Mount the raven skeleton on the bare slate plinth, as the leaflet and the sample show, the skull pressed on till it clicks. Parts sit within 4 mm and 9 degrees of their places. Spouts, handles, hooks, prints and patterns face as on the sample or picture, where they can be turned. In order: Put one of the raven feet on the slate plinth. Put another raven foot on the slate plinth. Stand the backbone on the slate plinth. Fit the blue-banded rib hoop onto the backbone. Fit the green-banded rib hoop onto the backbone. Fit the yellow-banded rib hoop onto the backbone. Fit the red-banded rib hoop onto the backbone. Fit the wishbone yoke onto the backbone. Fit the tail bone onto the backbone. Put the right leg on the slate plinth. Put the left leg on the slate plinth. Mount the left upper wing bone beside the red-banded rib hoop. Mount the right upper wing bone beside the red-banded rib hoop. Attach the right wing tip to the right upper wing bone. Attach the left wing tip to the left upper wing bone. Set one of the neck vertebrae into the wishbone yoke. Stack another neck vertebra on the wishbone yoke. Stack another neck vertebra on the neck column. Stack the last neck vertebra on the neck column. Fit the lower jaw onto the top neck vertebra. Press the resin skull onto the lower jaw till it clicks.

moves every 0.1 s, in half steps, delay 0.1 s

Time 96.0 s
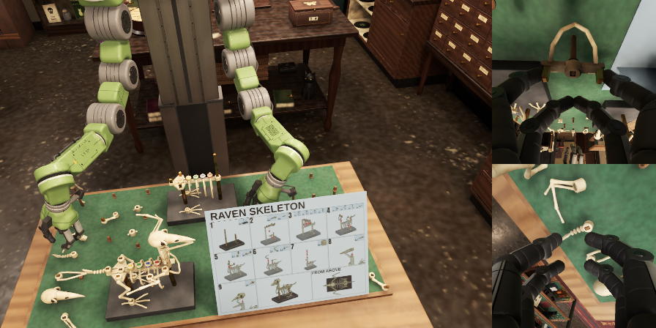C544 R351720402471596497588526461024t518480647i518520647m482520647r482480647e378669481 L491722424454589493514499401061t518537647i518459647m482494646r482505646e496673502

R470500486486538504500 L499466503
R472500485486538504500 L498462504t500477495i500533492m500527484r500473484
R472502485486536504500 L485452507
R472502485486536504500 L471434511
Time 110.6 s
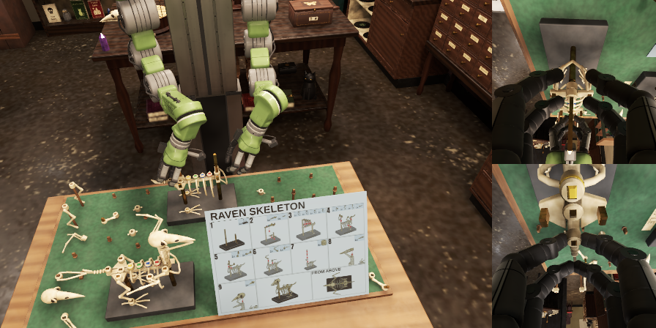C544 R423706448456589493514499401010t518488646i518513646m482505645r482495645e416664520 L479700455454589494514501401023t518520647i518480646m482481646r482519646e503670531

hold
hold
hold
R499504503
R499500503t500516492i500478490m500481489r500519489
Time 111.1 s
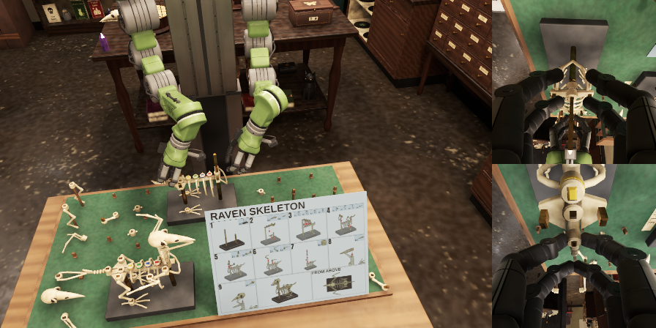C544 R423706448456590493514499401010t518488646i518513646m482505645r482495645e416665520 L479700455454589494514501401023t518520647i518480646m482481646r482519646e503670531

Rt500505498i500492498m500493497r500507497
Rt500499500i500501500m500501500r500499500
Rt500499500m500501500r500499500
Rt500499500i500502500m500501500r500499500
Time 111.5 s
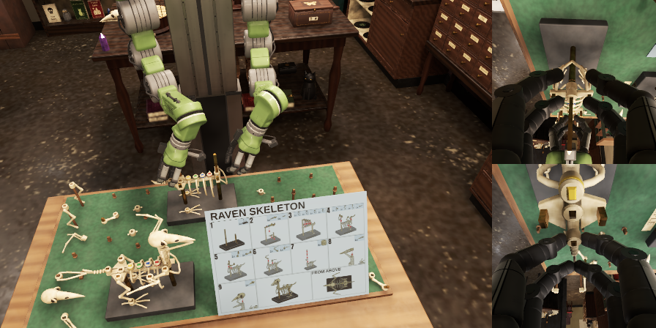C544 R423706448456590493514499401013t518486646i518515647m482506646r482493646e416664520 L479700455454589494514501401023t518520647i518480646m482481646r482519646e503670531

Rt500498500i500502500m500502500r500498500
Rt500494500i500505500m500507500r500493500
Rt500493500i500506500m500511500r500489500
Rt500496500i500504500m500510501r500490501
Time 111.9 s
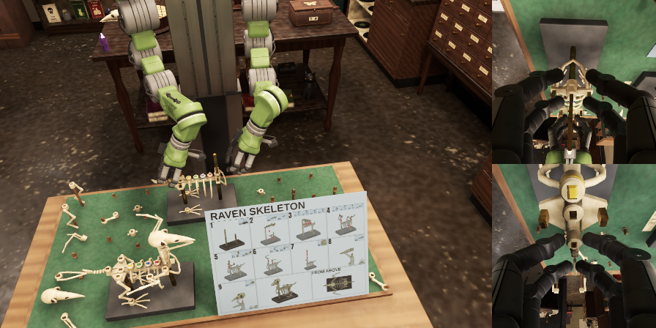C544 R423706448456589493514499401021t518482646i518519647m482511646r482489646e416665520 L479700455454589494514501401023t518520647i518480646m482481646r482519646e503670531

Rt501500500i500501500m500507501
R499496503t500501500i500499500
R499482503m500502500
R498468501r500499500
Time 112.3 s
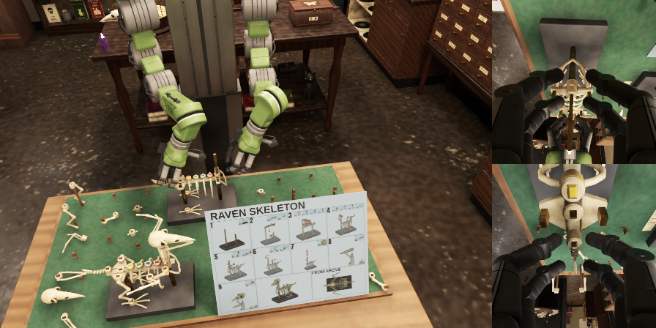C544 R423706448456589493514499401025t518480646i518521647m482519647r482481646e416665520 L479700455454589494514501401023t518520647i518480646m482481646r482519646e503670531

R490464499502496499500
R479468497503490498500
R462472495506480494500e483482506 Le501502497
R447476490507472493500e478492506
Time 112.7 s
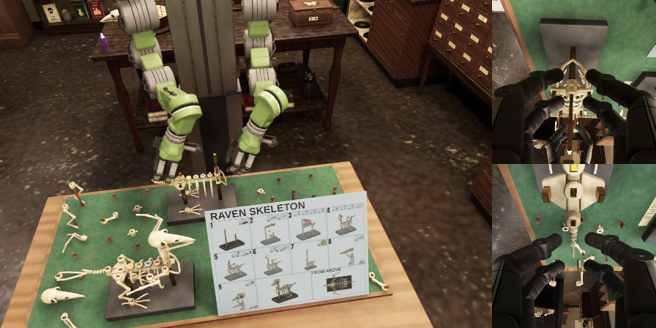C544 R421699447457590492519501402024t518480646i518520647m482520646r482480646e416661520 L479700455454589494514501401023t518520647i518480646m482481646r482519646e503670531

R436478488509468492500e475500506
R431478487510464494500e477510500 Le500494500
R429478485509462495500e477508498
R431482484509462495500e478504499
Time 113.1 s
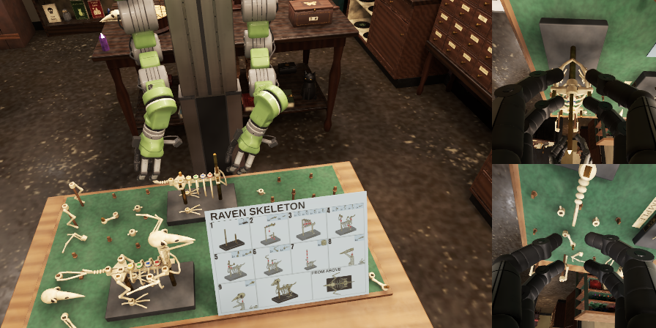C544 R408695444464593489542505409024t518480646i518520647m482520646r482480646e411660521 L479700455454589494514501401023t518520647i518480646m482481646r482519646e503671531

R429488485507464493500e478500499
R431494487506464494500e478508495 Le501498497
R431502487506462494500
R432508485504462495500
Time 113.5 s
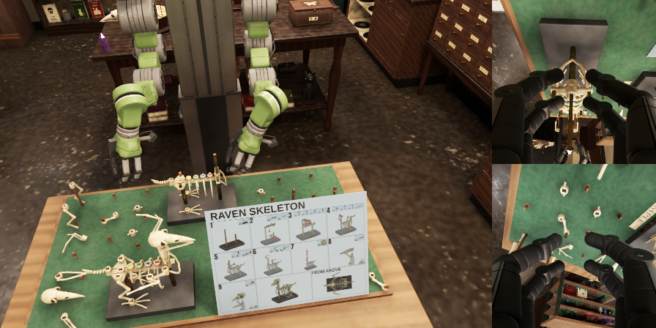C544 R394693440472595486564507424024t518480646i518520647m482520646r482480646e406661521 L479700455454589494514501401023t518520647i518480646m482481646r482519646e503670531

R432514485504462495500
R432520485502462496500
R431524487502462496500
R432522485501462497500
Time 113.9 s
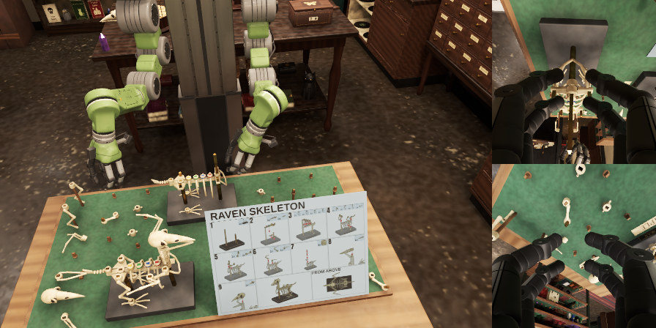C544 R380697437480596482583507444024t518480646i518520647m482520646r482480646e401663520 L478700455454589494514501401023t518520647i518480646m482481646r482519646e503670531

R432524485501460497500
R432522485501460497500
R432524488501462497500
R432522488499462498500
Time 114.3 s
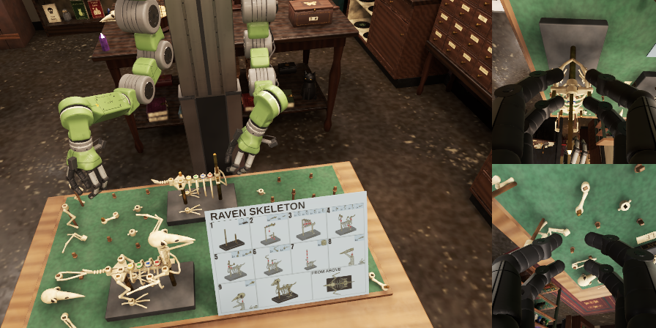C544 R366702433488597479595505469024t518480646i518520647m482520646r482480646e396665517 L478700455454589494514501401023t518520647i518480646m482481646r482519646e503670531

R433524487496462498500
R432524485496462498500
R435522486496464498500
R440520487496466500500
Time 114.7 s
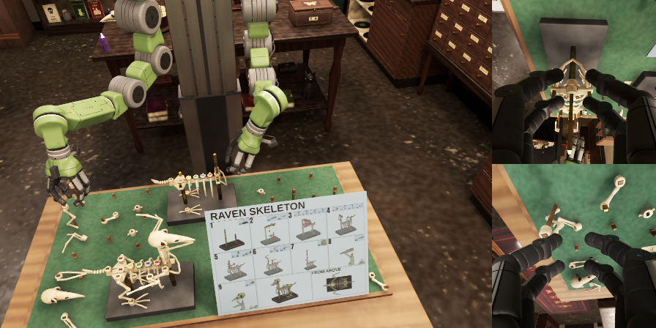C544 R352707430497597476600502496024t518480646i518520647m482520646r482480646e388665513 L478700455454589494514501401023t518520647i518480646m482481646r482519646e503670531

R457514491496474500500
R472508496496482500500
R487502501
hold
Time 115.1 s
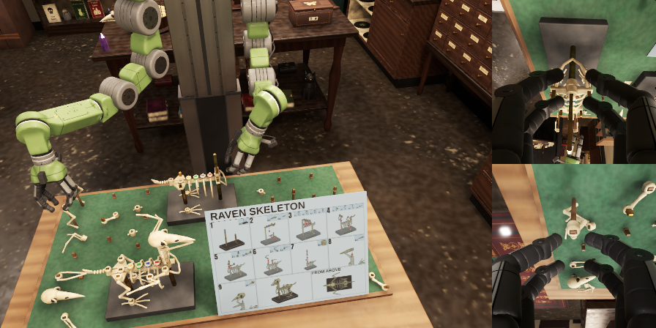C544 R344710427502596474599501513024t518480646i518520647m482520646r482480646e382664509 L478700455454589494514501401023t518520647i518480646m482481646r482519646e503670531

hold
hold
hold
hold
R503498501
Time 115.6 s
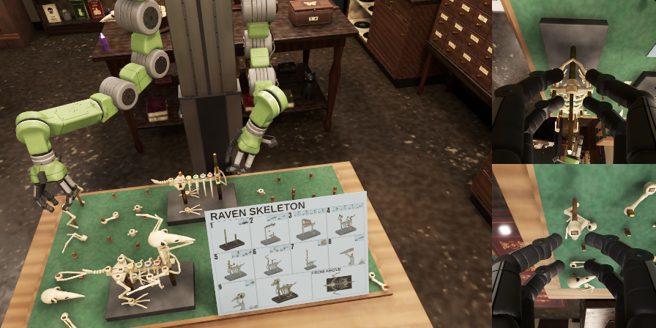C544 R344710428502596473599502513024t518480646i518520647m482520646r482480646e382664509 L478700455454589494514501401023t518520647i518480646m482481646r482519646e503670531

hold
R504498502
hold
hold
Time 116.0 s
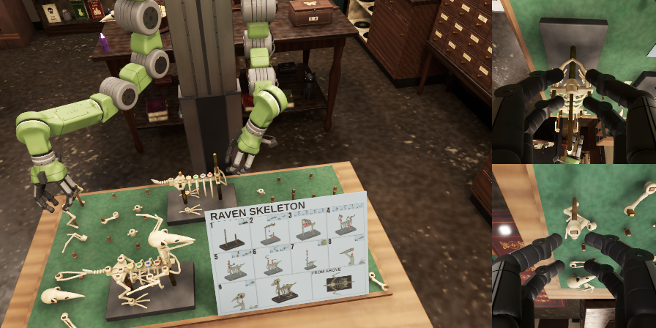C544 R344710427502596473599502513024t518480646i518520647m482520646r482480646e382664509 L478700455454589494514501401023t518520647i518480646m482481646r482519646e503670531

hold
R501508502
R501518502500498500500
R502524503
R502520503
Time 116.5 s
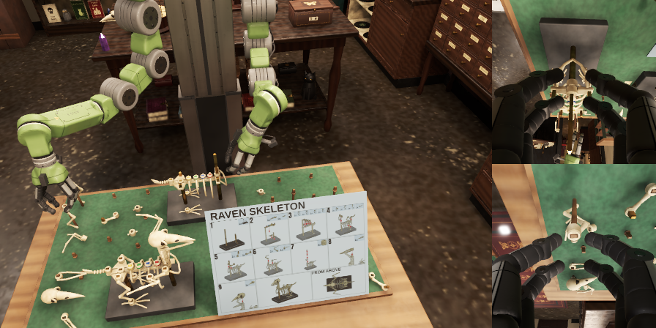C544 R344713427502596474599502513024t518480646i518520647m482520646r482480646e382664510 L478700455454589494514501401023t518520647i518480646m482481646r482519646e503670531

R501512502
hold
hold
Rt500502500i500497500m500497500r500503500
Rt500505500i500495500m500495500r500505500
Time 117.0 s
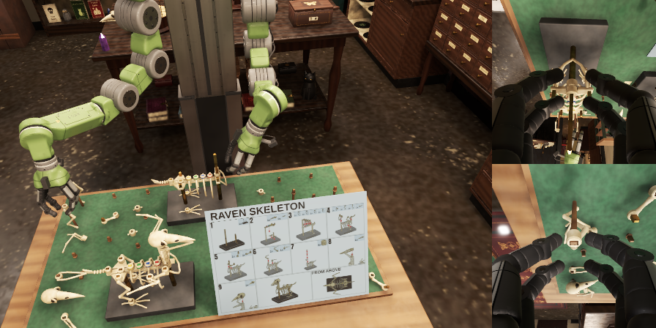C544 R344715427502596473599502513024t518480646i518520647m482520646r482480646e382666510 L478700455454589494514501401023t518520647i518480646m482481646r482519646e503670531

R502498503i500495500
Rt500504500i500495500m500495500r500505500
Rt500504500i500495500m500495500r500505500
Rt501500500i500499500m500495500r500505500
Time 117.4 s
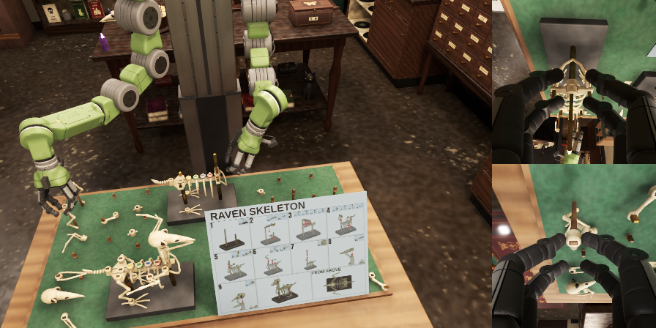C544 R344715427502596473599502513015t518485647i518515647m482514647r482486647e383666510 L478700455454589494514501401023t518520647i518480646m482481646r482519646e503670531

Rt500499500m500495500r500505500
Rm500495500r500505500
Rm500495500r500505500
Rm500495500r500505500
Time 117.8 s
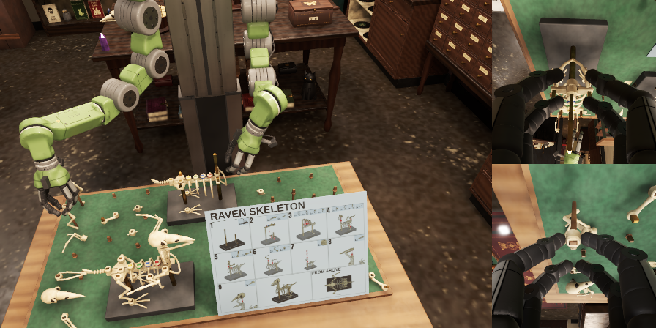C544 R344715427502596473599502513016t518484647i518515647m482508647r482492647e383666510 L478700455454589494514501401023t518520647i518480646m482481646r482519646e503670531

Rt500508497i500488495m500491495r500509495
Rt500516494i500477490m500481489r500519489
Rt500521490i500470484m500474483r500526483
R501490502
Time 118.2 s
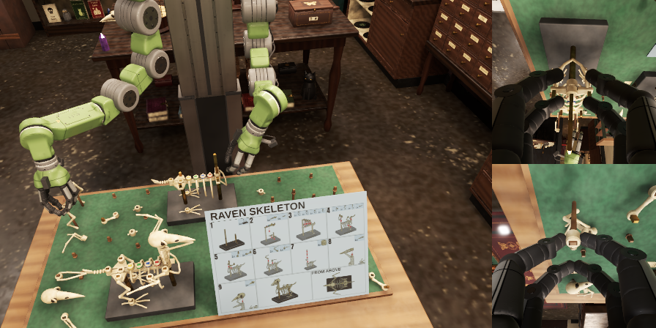C544 R344715427502596473599502513011t518486646i518513646m482505645r482495645e383666510 L478700455454589494514501401023t518520647i518480646m482481646r482519646e503670531

R499482503
R501474502m500475485r500525485
R502470503
R506466501
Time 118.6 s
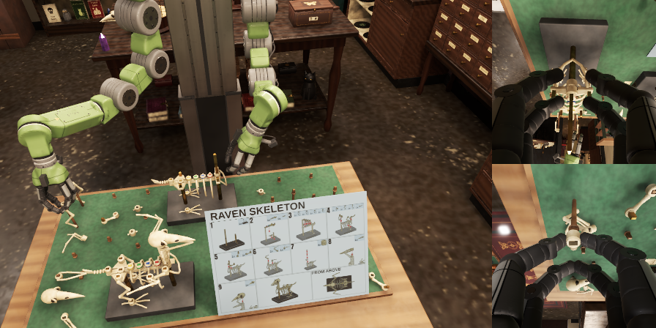C544 R344712427502596473599502513010t518486646i518513646m482505645r482495645e382665510 L478700455454589494514501401023t518520647i518480646m482481646r482519646e503670531

R514468503
R539472502
R566476499
R591476498499500498500
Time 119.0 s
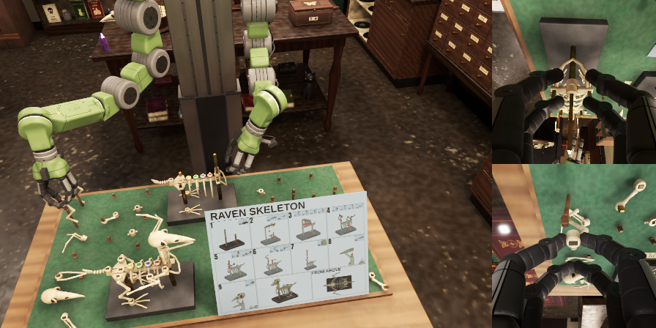C544 R349706427502596473599502513010t518486646i518513646m482505645r482495645e384663510 L478700455454589494514501401023t518520647i518480646m482481646r482519646e503670531

R605476499
R609476501
R610476503e539498518
R611478504499500498500e538496519
